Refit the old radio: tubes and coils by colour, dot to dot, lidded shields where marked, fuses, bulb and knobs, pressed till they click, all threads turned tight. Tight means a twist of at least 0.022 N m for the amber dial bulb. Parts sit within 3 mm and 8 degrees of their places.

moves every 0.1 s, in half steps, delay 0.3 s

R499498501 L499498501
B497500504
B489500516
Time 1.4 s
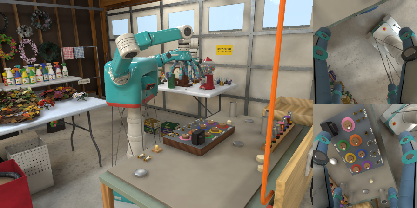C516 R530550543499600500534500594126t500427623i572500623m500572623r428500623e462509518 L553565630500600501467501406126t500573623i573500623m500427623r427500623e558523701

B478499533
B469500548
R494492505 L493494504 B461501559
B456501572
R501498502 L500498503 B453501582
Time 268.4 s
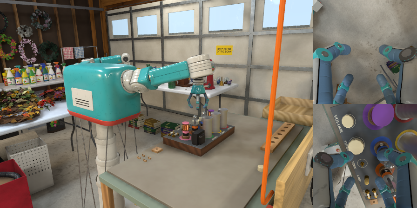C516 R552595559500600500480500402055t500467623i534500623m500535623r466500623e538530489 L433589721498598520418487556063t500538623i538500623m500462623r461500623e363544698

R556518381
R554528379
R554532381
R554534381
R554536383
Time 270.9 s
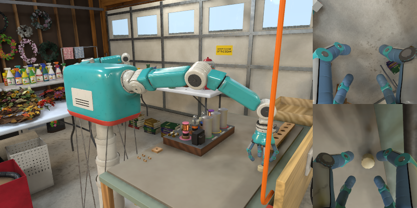C516 R598626458500600500479500402049t500468624i533500623m500531623r469500624e538540484 L432589721498598520418487556063t500538623i538500623m500462623r461500623e363544698

R500520496t500506500i495500500m500494500r506500500
R500518498t500506500i494500500m500494500r506500500
R498512500t500506500i494500500m500494500r505500500
R498508500t500506500i494500500m500494500r506500500
Rt500502500i494500500m500498500r506500500
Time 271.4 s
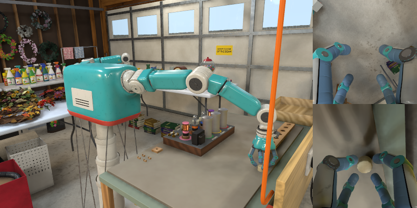C516 R598630457500600500479500402034t500476624i526500623m500524624r476500623e539545485 L433589721498598520418487556063t500538623i538500623m500462623r461500623e363544698

R500502500t500500499i494500499m500499499r501500499
Rt500509496i490500496m500488495r511500495
Rt500524487i471500481m500468480r531500480
Rt500534475i459500463m500456461r543500461
Rt500536470i457500455m500454452r545500453
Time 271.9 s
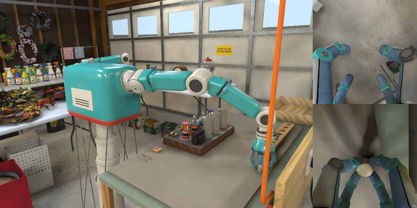C516 R598633457500600500479500402024t500481624i519500624m500519624r481500624e539547485 L432589721498598520418487556063t500538623i538500623m500462623r461500623e363544698

R500496498t500531476i461500465m500457462r541500463
R498480500t500526482i466500474m500462470r536500472
R496456502
R486428519500496500500
R473410540500492500500
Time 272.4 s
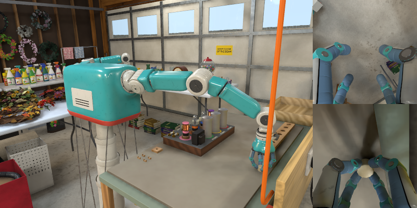C516 R598633457500600500479500402019t500485622i516500622m500518623r484500623e539547485 L432589721498598520418487556063t500538623i538500623m500462623r461500623e363544698

R459408564500488500500
R447418581500484500500
R440432594500482500500t500527481i464500471m500460467r538500469e429432468
R437442602500480502500t500530478i461500466m500457461r541500463
R433452606502480502500t500533474i459500460m500455455r543500457
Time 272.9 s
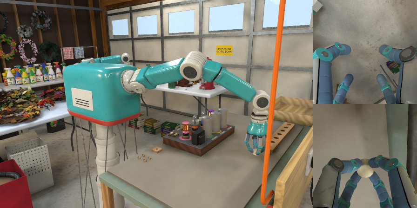C516 R593615465500600500485500401020t500485622i517500622m500518623r483500623e530527479 L432589721498598520418487556063t500538623i538500623m500462623r461500623e363544698

R431458606500480502500t500534472i458500457m500454452r544500454
R431462608500478502500
R431466608500478502500t500532475i459501462m500455457r543501458
R433468606502480500500t500532474i459501461m500455456r543501457
R433468608502480500500t500532475i459501462r543501458e492496499
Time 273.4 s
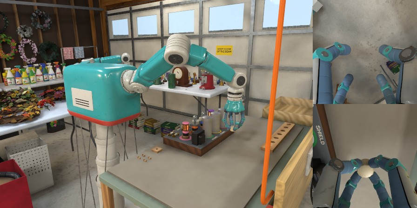C516 R578601489501600500500500400019t500485622i516500622m500518623r484500623e514513474 L432589721498598520418487556063t500538623i538500623m500462623r461500623e363544698

R431470608500478502500t500527481i464501471m499459466r538501468e508506501
R431476608500478502500t500525483i466501474m499461469r536501471e523512506
R433488608500480500500i466501474m499461469r536501471e541522514
R433502608500480500500i466501474m499461469r536501471
R437526604500480502500i466501474m499461469r536501471
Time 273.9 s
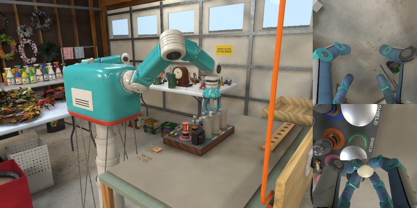C516 R558592522500600500522499402019t500485622i516500622m500518623r483500623e511509474 L432589721498598520418487556063t500538623i538500623m500462623r461500623e363545698

R442550595502482502500i466501474m499461469r536501471
R458578570502486500500i466502474m499461469r537501471
R476590542500492500500i466502474m499461469r537502471
R487578517i466502474m499461469r537502471
R496554504i466502474m499461469r537502471
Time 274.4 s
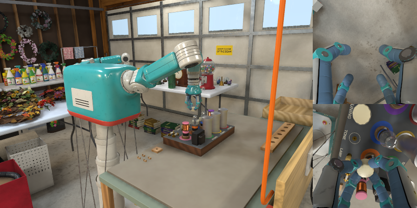C516 R543595548500600499539499408020t500485622i517500622m500518623r483500623e529521482 L432589721498598520418487556063t500538623i538500623m500462623r461500623e363545698

R498526498i466502474m499461469r537502471
Ri466502474m499461469r537502471
Ri466502474m499461469r537502471
R500498498i466502474m499461469r537502471
Ri466502475m499461469r537502471
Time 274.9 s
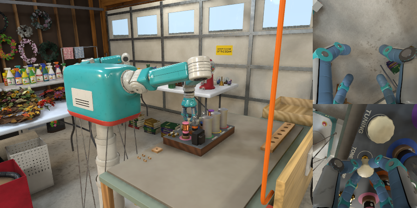C516 R538614556500600499543500410020t500485622i517500622m500518623r483500623e539534488 L432589721498598520418487556063t500538623i538500623m500462623r461500623e363545698

R498502498i466502475m499461469r537502471
R498508496i466502475m499461469r537502471
R498514496i466502474m499461469r537502471
R498516498i466502474m499461469r537502471
R500516500t500525484i466502474m499461469r537502471
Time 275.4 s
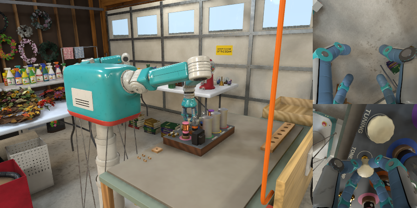C516 R538614556500600500543500410020t500485622i517500622m500518623r483500623e539534488 L432589721498598520418487556063t500538623i538500623m500462623r461500623e363545698

R500514500i466502474m499461469r537502471
Ri466503474m499461468r537502470
Rt500527482i464502472m499460466r538502468
R500498500t500526483i466503474m498461468r537502470
Ri466503474m498461468r537502470
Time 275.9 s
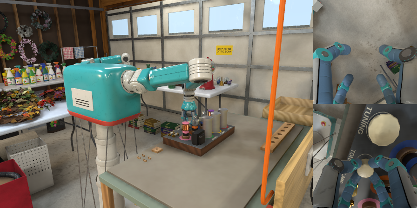C516 R537619555500600499543499410020t500484623i517500622m500518623r483500623e540536489 L432589721498598520418487556063t500538623i538500623m500462623r461500623e363545698

R500500500i466503474m498461468r537502470
R500508500i466503474m498461468r537503470
R500516500i466503474m498461468r537503470
R500520500i466503474m498461468r537503470
R500524500t500527482i464503472m498459466r538502468
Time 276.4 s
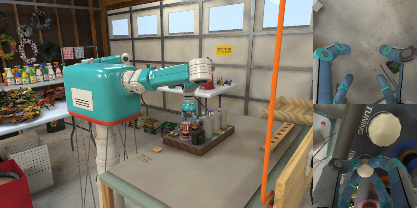C516 R537620555500600499543499410020t500484623i517500622m500518623r483500623e540537489 L432589721498598520418487556063t500538623i538500623m500462623r461500623e363545698

R500528500t500531476i461500465m500457462r541500463
R502524500t500532473i459500460m500456457r542500458
R502514500t500533472i458500458m500455455r543500457
R500504500
R500494500
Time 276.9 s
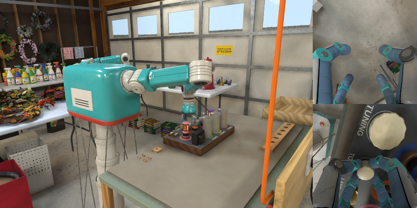C516 R537623555501600500543499410018t500486622i516500622m500517622r484500622e541539490 L432588721498598520418487556063t500538623i538500623m500462623r461500623e363544698

R500486500502500500500
R500484500
hold
hold
hold
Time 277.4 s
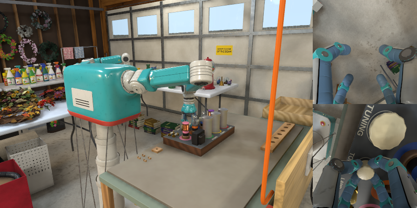C516 R537622555500600499543500410018t500486622i516500622m500517622r484500622e541539489 L433589721497598520418487556063t500538623i538500623m500462623r461500623e363545698

R500486500t500519488i474500483m500471482r527500482
R500488500t500500499i499500500m500499500r501500500
Rt500499500i501500500m500501500r499500500
R500492500t500498500i502500500m500502500r498500500
R500494498t500498499i502500499m500502499r498500499
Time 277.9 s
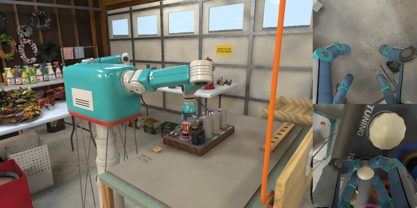C516 R537622555500600500543500410018t500486622i516500622m500517623r484500622e541538489 L433588721498598520418487556063t500538623i538500623m500462623r461500623e363544698

R500492498t500492500i507500500m500505499r494500499
R498476498t500492500m500506499r493500499
R498454498t500494501i506500501m500505500
R498422498t500497501r497500501
R496396496m500501500
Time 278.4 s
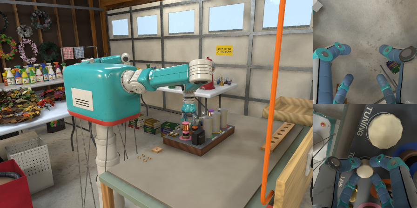C516 R538621555500600500543500410028t500480622i520500622m500522623r478500623e540537489 L433589721498598520418487556063t500538623i538500623m500462623r461500623e363544698

R496380498
R498374498i501500500
R498382498
R498402496
hold
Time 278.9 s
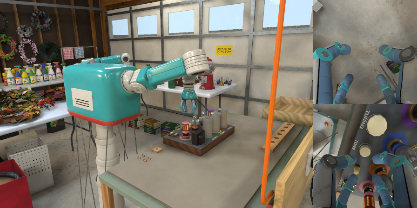C516 R537599555501600500543500410040t500474623i526500623m500527623r473500623e534526485 L432589721498598520418487556063t500538623i538500623m500462623r461500623e363545698

R500496500
R500510500
hold
hold
hold
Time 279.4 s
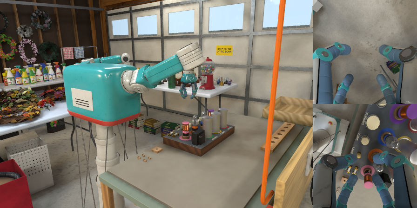C516 R537581555500600500543500410040t500474623i527500623m500527623r473500623e530521483 L432589721498598520418487556063t500538623i538500623m500462623r461500623e363545698

hold
hold
hold
hold
hold
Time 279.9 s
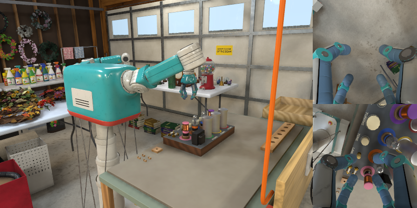C516 R537581555500600500543500410040t500474623i527500623m500527623r473500623e530521483 L433589721498598520418487556063t500538623i538500623m500462623r461500623e363545698

hold
hold
hold
hold
hold
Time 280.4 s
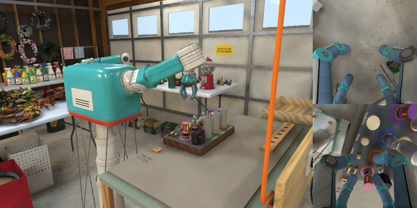C516 R537581555500600500543500410040t500474623i527500623m500527623r473500623e530521483 L433589721498598520418487556063t500538623i538500623m500462623r461500623e363545698

hold
hold
hold
hold
hold
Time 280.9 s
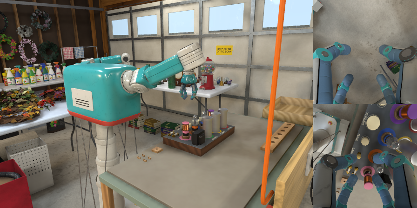C516 R537581555500600500543500410040t500474623i527500623m500527623r473500623e530521483 L432589721498598520418487556063t500538623i538500623m500462623r461500623e363545698

done
